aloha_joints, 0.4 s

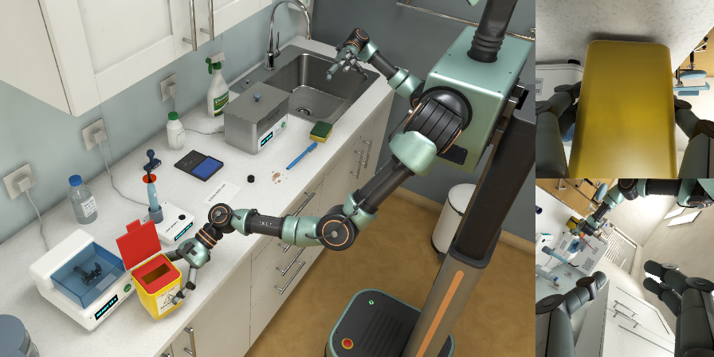R joints 21 18 96 113 -97 -102, 465 -106 375, -17 99 0, -63 -11 77, 44, tips 0 -31 145, 12 31 147, -12 30 147. L joints 17 27 60 -34 -61 -6, 533 664 68, 22 84 -50, -97 25 0, 87, tips 0 54 146, 12 -50 147, -12 -51 147. Torso joints 889. Camera -75 1165 1142, 39 -63 -67, -84 -55 4
[0.304, 0.475, 1.051, -0.600, -1.069, -0.103, 0.69, 0.000, 0.054, 0.146, 0.012, -0.050, 0.147, -0.012, -0.051, 0.147, 0.371, 0.323, 1.684, 1.973, -1.688, -1.788, 0.35, 0.000, -0.031, 0.145, 0.012, 0.031, 0.147, -0.012, 0.030, 0.147, 0.889]

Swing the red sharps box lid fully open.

[0.319, 0.466, 1.006, -0.619, -1.044, -0.086, 0.57, 0.000, 0.027, 0.144, 0.012, -0.025, 0.145, -0.012, -0.026, 0.145, 0.373, 0.322, 1.681, 1.972, -1.689, -1.788, 0.35, 0.000, -0.032, 0.146, 0.012, 0.031, 0.147, -0.012, 0.031, 0.147, 0.889]
